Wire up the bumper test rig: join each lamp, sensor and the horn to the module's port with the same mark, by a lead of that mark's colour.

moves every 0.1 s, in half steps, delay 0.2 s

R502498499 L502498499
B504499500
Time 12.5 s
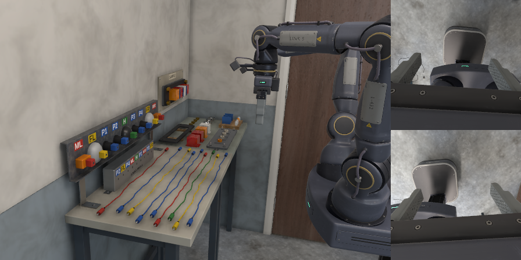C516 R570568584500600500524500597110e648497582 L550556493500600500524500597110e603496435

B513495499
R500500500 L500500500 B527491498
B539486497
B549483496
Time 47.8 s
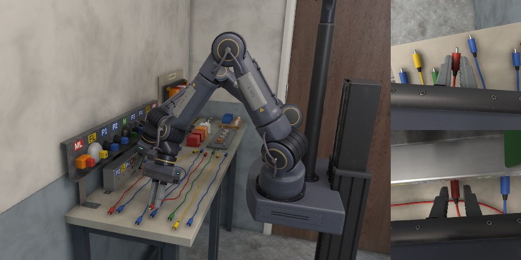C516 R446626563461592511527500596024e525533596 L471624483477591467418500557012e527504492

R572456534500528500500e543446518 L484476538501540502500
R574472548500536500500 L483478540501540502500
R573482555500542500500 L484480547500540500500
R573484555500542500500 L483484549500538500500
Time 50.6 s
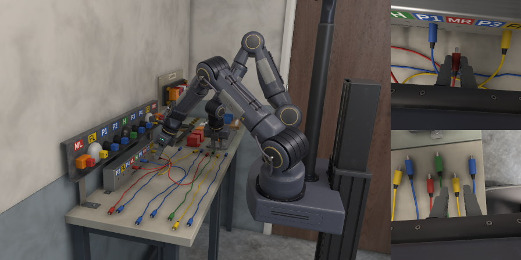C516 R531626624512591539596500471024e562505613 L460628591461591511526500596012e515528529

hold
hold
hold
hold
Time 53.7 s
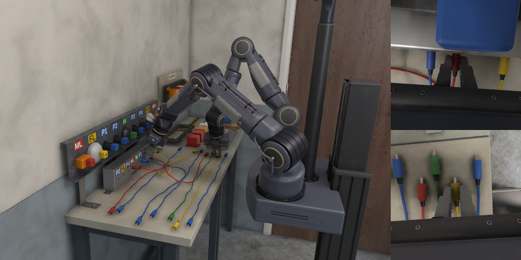C516 R532637626511591539596500474012e553510613 L452628593461591511527500596012e511533530

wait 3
R501486497 L505496496499500498512
R501472497500498500500
R491460495500486500500
R480454494500474500500
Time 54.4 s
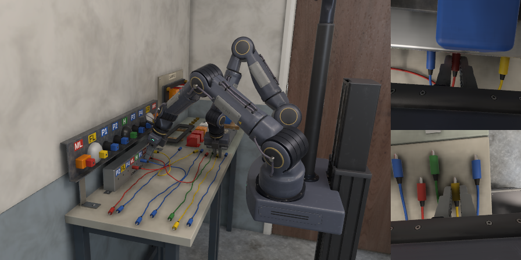C516 R532635626511591539597500474012e555509613 L452628593461591511527500596012e511533530

R470456492500466500500
R465464491500462500500 L504498498
R465470489500460500500 L509488496
R465472489500460500500 L518472492501498502500e508478488
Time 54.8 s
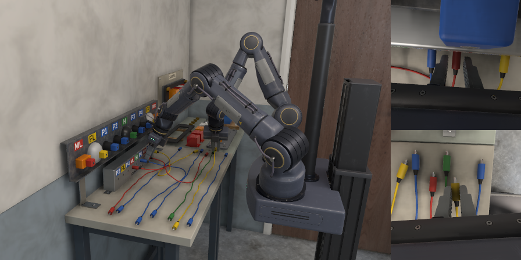C516 R527627625503591541600500493012e563505613 L452628592461592511527500596024e511533529

R463472486501460502500 L532454473501492502500
R459474481501460502500 L544446452500484500500
R455476478500462500500e508500508 L546456427500474500500
R452478475500462500500 L543474411500464500500
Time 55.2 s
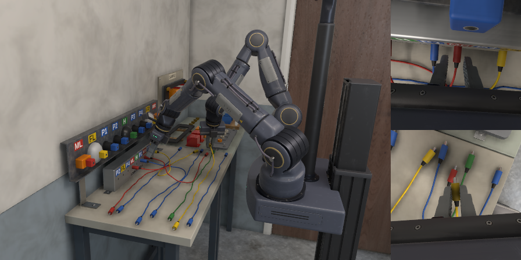C516 R519621623491591540598500522012e567503613 L457622589460591510523500597024e516524525

R449482474500460500500 L540484403499460498500
R447482469498460501500 L539484401499460498500
R446484467500462500500 L539484401498460501500
R442486464501460502500 L541486401498458501500
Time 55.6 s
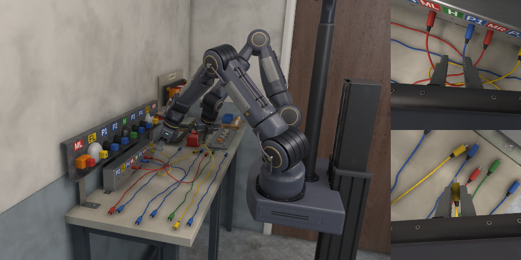C516 R509617618481591536588499548012e567503614 L466616571459591500499500600024e524513519

R443488462501460502500 L540490403500460500500
R444488457498462501500 L538496404499460498500
R443490451498462501500 L539500401499460498500
R446492447500462500500 L540504403500460500500
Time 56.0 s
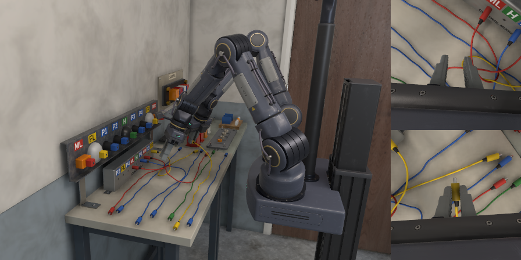C516 R496614611471591529570500571012e563505614 L474614551461591488470499595024e532505512

R446494439500460500500 L539506401500460500500
R444496429500460500500 L539510401500460500500e511486471
R445502415500466500500 L540514403499460498500e507490473
R443508403500470500500 L541516401497458499500e507492477
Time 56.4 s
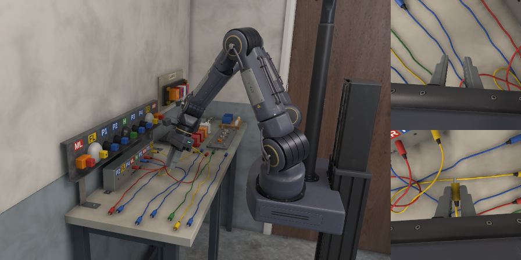C516 R485613599465592520548500588012e557508613 L481615530466591478444499583024e537501506

R447514397499478503500 L541518401498460501500
R454516398499486503500 L539518406500462500500
R458518396500492500500e438536449 L540522403500460500500
R461520397500494500500 L540522403500458500500
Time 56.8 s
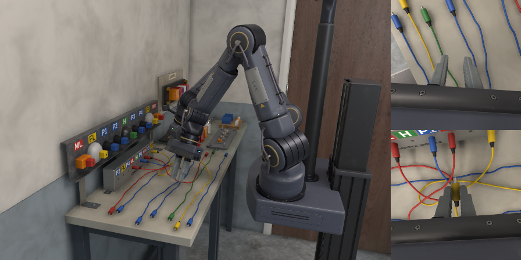C516 R473615579461591512530500595012e544514606 L489619510474591469423500563024e538499501

R461522399 L539524406500460500500
R461522397 L539524410500464500500
R456524401 L532520429497472499500
R450526413 L521512453497480499500
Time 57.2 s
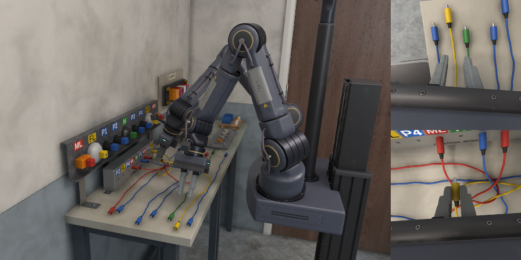C516 R464620558461591511527500596012e533522592 L497624490484592463408500539024e537499498

R439528442 L510504478498490501500
R433526468 L506500493500496500500
R444520492
R463510506e480536500
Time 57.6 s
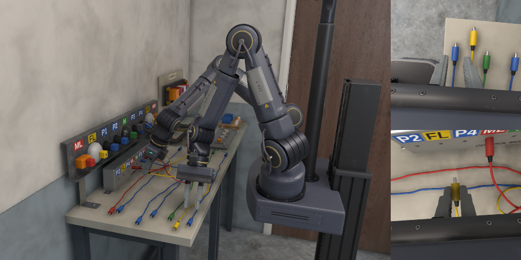C516 R452626542461592511527499596012e524534581 L501626482489591461404500527024e536500498

R484504507
hold
R503498501
hold
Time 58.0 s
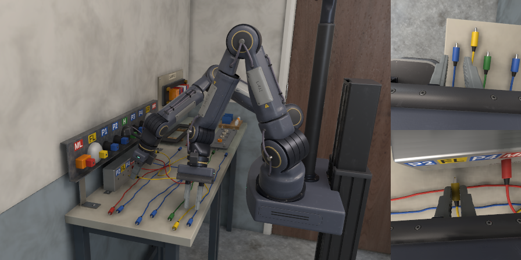C516 R445628542461591511527500596012e522539581 L501626482490591461404500527024e536500497

hold
hold
R501498502
R502498504 L502500504
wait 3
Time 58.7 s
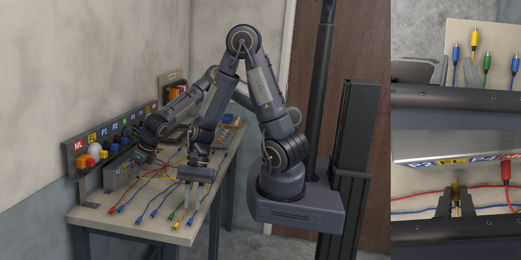C516 R445628543461591511527500596012e522538581 L501626482490591461404500527024e536500498

R491498504 L501506493
R481498506 L499516487
R477498508 L498534486500498500500
R481496506 L499544487
R485498505 L501538493
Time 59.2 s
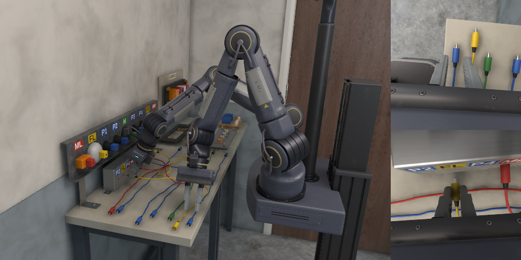C516 R443628543461591511527500596012e520541581 L500629480490591461404500526024e532502501

R485498505 L502526499
R482500508 L503514501
R478500510 L500506500501500502476
R480500509
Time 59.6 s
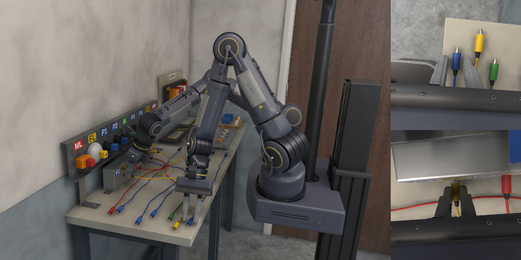C516 R440628544462592511527500596012e519543581 L500636479490591461403500526024e526507508

hold
R494500505
R503500503
R505500502
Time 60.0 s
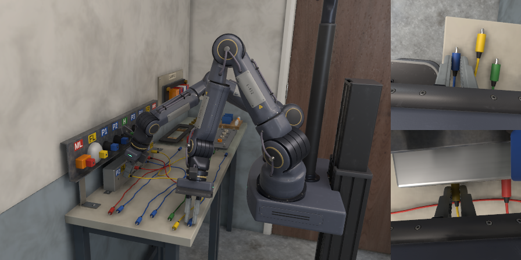C516 R439628544463592511527500596012e519544580 L500637479489591461403500526013e526508509

hold
hold
R503500503500500500512 L503488501
L502474504500504500500
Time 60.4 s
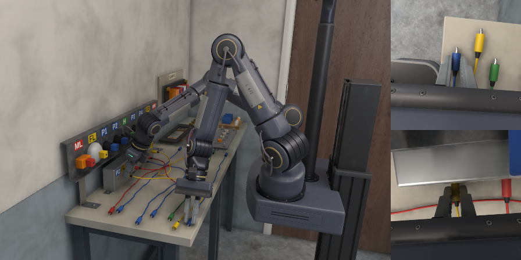C516 R439628544461591511527500596012e520543581 L500637479489591461403500526013e526507509

L493460510500514500500
L481454517498526501500e535470451
L475456522498534501500e533474452
R504494500 L471464524500538500500e526482464
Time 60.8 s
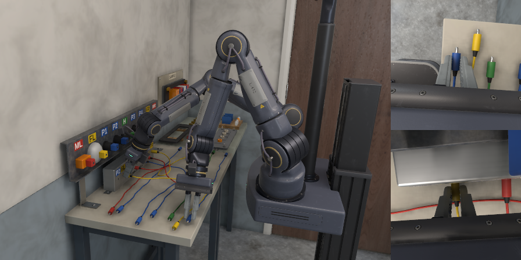C516 R439628544461591511526500596024e520543581 L499631480487592462405500532013e532502501

R510484498 L470468526500540500500e522486471
R519470498500502500500 L469470529500540500500
R536454512500510500500 L469472534500540500500
R550448533500518500500 L469476538500538500500
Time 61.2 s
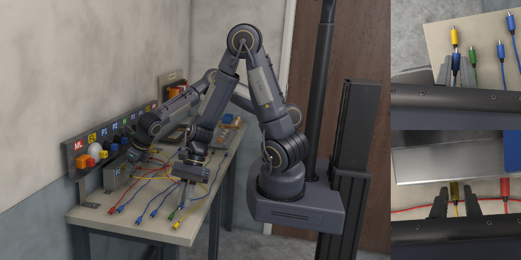C516 R440626544461591511527500596024e521540581 L492624485477591467418500557013e538498493

R553456560500528500500e533446534 L467478543500538500500
R550472578500536500500e530454537 L464478547500540500500
R548484588502540499500e529462535 L463480549500540500500
R548484588502540499500 L463482554501538502500
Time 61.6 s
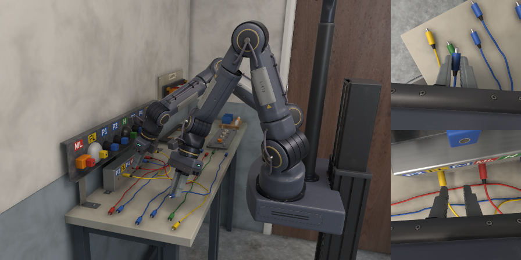C516 R449617553463591517541500591024e528528587 L485619493469591474437500578013e539498489

R549486590500540500500 L461486559501540502500
R547486591500540500500 L460488564501540502500
R544490590499540498500 L460492568500540500500
R542494589499540498500 L462496572500538500500
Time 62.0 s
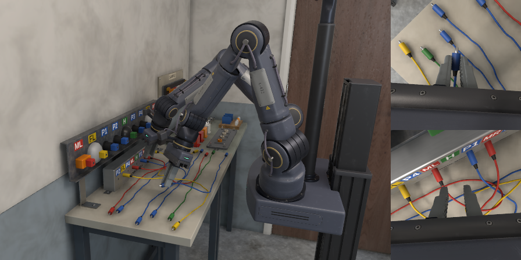C516 R459615571469591527565500576024e534521594 L477616505462591484462500592013e537499489

R541500591500540500500 L461504583500540500500
R538504590502540499500e514492531 L463512593500538500500
R536508591502540499500 L464522601500538500500
R534510590500540500500 L467528602503534501500
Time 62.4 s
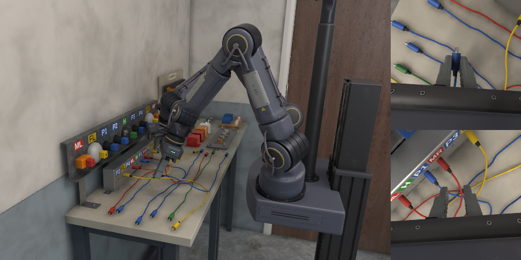C516 R467614590478591534584500554024e539517600 L468616521460591495489501599013e530502494

R532512591500540500500 L465532599503530501500
R533514593500540500500 L458532593501528502500
R531516589500538500500 L449532571500524500500
R531518594500540500500 L440528553500522500500
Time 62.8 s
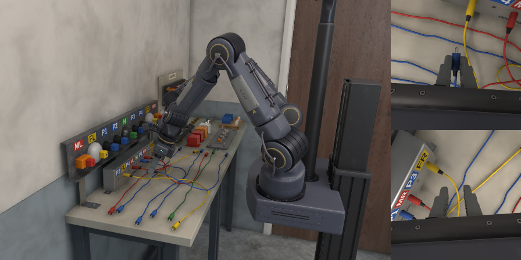C516 R474617609489591539596500528024e541517606 L460622542460591505513500599013e519511504

R527522591502540499500e496520535 L449520527503514501500
R528524593502540499500 L464512514503508501500
R529524590500540500500 L483504506501504502500
R527522589500538500500
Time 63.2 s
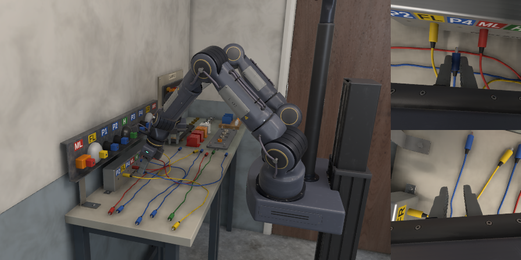C516 R480621628501591541600500499024e541520613 L449628552461591511525500597013e510519505

R521518567500528500500
R514512546502520499500
R506504519501510502500
hold
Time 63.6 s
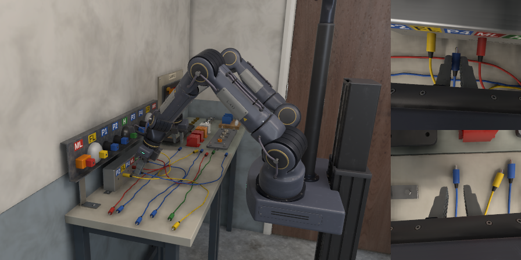C516 R484626644510591539597500476024e540524618 L448628552460591511527500596013e510520505

R502498499
hold
hold
hold
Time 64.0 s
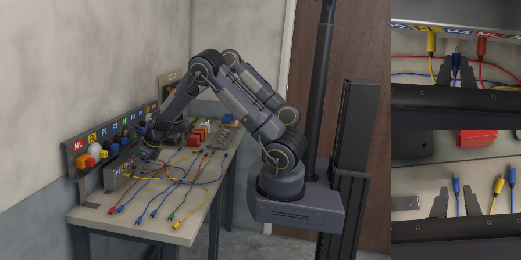C516 R485626646511591539596500473024e540524618 L448628552460591511527500596013e510520505

R501498497 L501498497
hold
R501498497
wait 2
R503508503 L492498501
R504518509 L480498504
R506534513 L477500503
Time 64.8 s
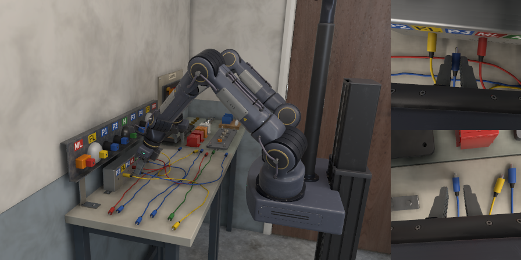C516 R485627646511591539596500473024e540524618 L447628552460591511527500596013e510520505

R505542511 L482500504
R505540506 L482498504500500500500
R503526501500502500500 L483498506
R502514499 L480498504
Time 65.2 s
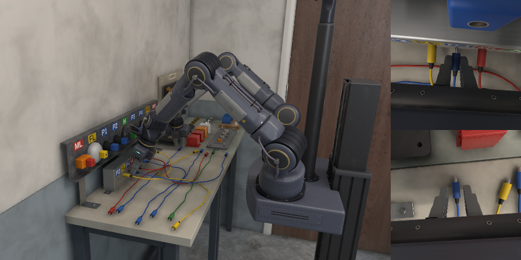C516 R486635648511591539596500473024e537528619 L443628554461591511527500596013e507523505

R502506499500500500476 L477498503
L479498503
hold
L494498501
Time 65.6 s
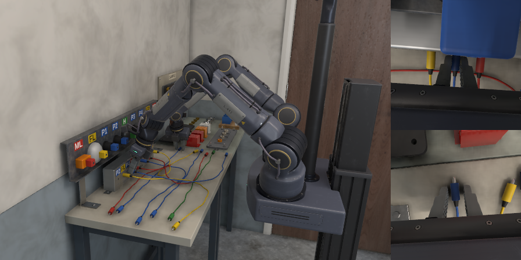C516 R486637648511591539596500472024e536529619 L441628554462592510527500596013e506525504

L501498497
L505498496
hold
L504498498
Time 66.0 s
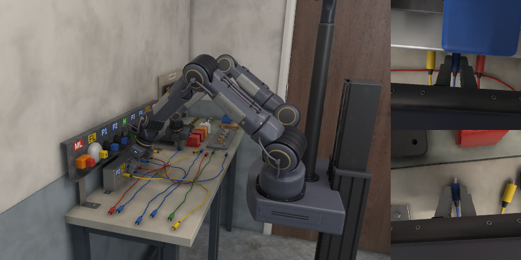C516 R486637648511591539596500472012e536529619 L441628554461591511527500596013e506524504

hold
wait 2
R501486497 L503498497500500500511
R501472497500496500500
R501458493500484500500
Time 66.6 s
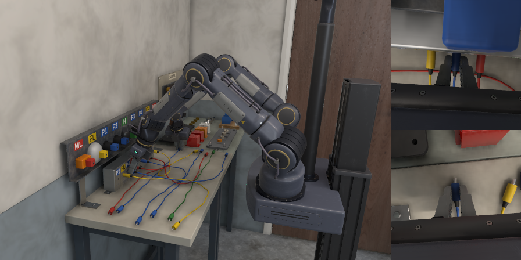C516 R486636648511591539596500472012e536529619 L441628554461591511527500596013e507523505

R501454487500472500500e528470503
R501456482500464500500e533468505
R501462482500460500500 L504496498
R498468481500460500500 L508486499
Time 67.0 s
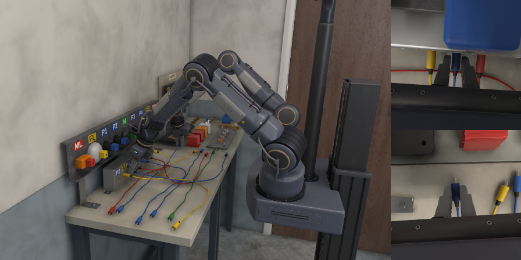C516 R485628646506591540599500486012e542522619 L441628554461591511527500596024e507523504

R497470479500460500500 L517472494500498500500
R498472475500460500500 L531456482500490500500
R498474470500460500500 L540446467500482500500
R496476467500460500500 L537454455500472500500e538458483
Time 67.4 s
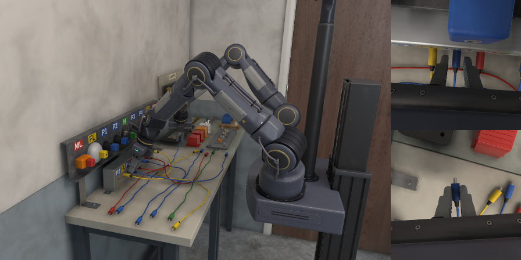C516 R485622643494591540599500515012e549516619 L444624553461591510525500597024e510519503

R493478464500460500500 L528474450500464500500
R489480461500460500500 L523484448500460500500
R491484456500460500500 L522484446500460500500
R490486452500460500500 L522484446500460500500
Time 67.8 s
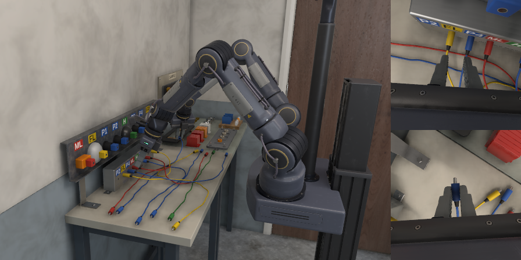C516 R483617636483591537590500543012e554513619 L450617544459591502504500600024e518511501

R489490450500460500500 L525488447500460500500
R486494445498458501500 L524492446500460500500
R487500440498460501500 L523496448500460500500
R484510430500460500500e487508501 L522500446499460498500
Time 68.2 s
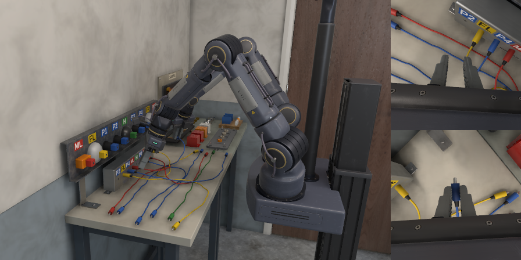C516 R481615626473591530574499567012e556511619 L455614533460591490475500597024e523507501

R479518419500460500500 L523504448499460498500
R473532409500460500500 L524508446500460500500
R464542409500460500500 L525510447498460501500
R447544434500464500500 L522512446498460501500
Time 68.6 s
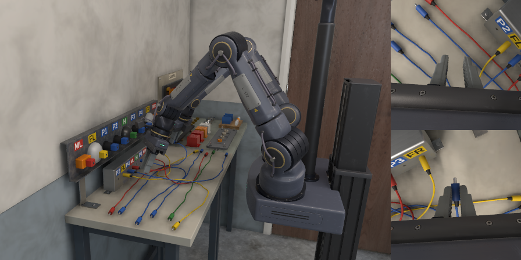C516 R476618611465591521551500586012e551513617 L459614522465592479449500586024e526506501

R434538466498470501500 L523516448500460500500
R443526490498480501500 L523518448500462500500
R462514504501490502500 L525520447500462500500
R482504504 L525520447500462500500
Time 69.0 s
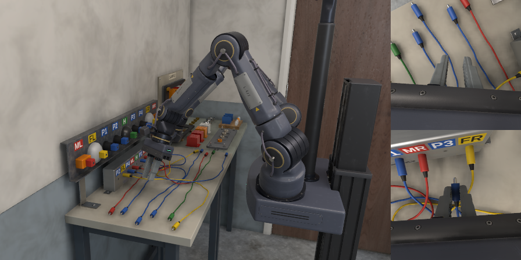C516 R465627600462592512530500596012e541522617 L464618511472591470426500568024e526506503

L525522447500460500500
L524524450500460500500e481512497
L522524451500462500500
L518520461500472500500
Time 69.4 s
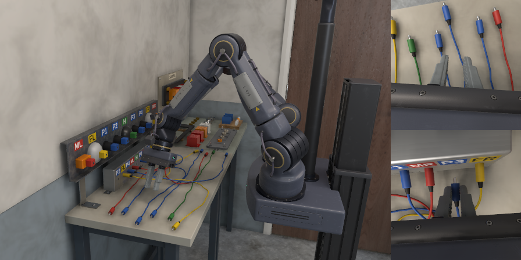C516 R461628600461591511527499596012e539524617 L468622500482591464411500545024e524507503

L512512473500480500500
L508504488
L502500495
hold
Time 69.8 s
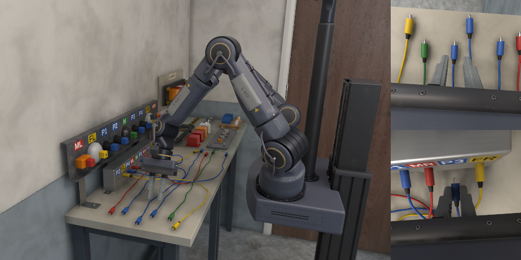C516 R461628600461591511527499596012e539524617 L471626493489591461404500527024e522509502

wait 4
R503498501
hold
hold
hold
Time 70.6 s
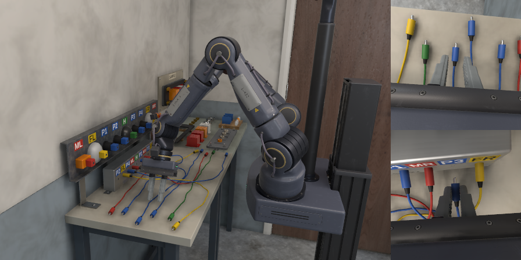C516 R461628600461591511527499596012e539524617 L471626493489591461404500527024e522509502

R490498502 L501508493
R478498505 L499518487500498500500
R476500506 L498534486
R483500506 L499544487
R485498505 L500540491
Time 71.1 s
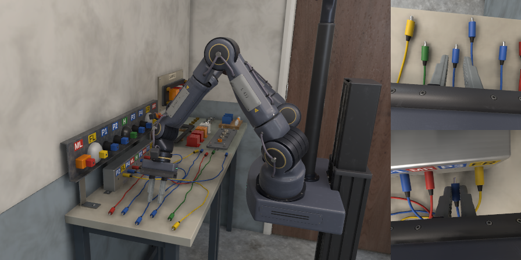C516 R458628601461591511527499596012e538526618 L471629491489591461403500526024e519511503

R482498504 L503526497
R479498507 L501512502
R479498507 L501506502500500500476
R479498507499500503500
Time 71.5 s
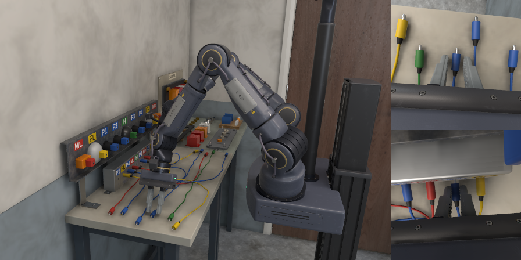C516 R455628602462592511527499596012e536528618 L471636490489591461403500526024e515515506

hold
R493498503
R503498501e505496502
R504498500
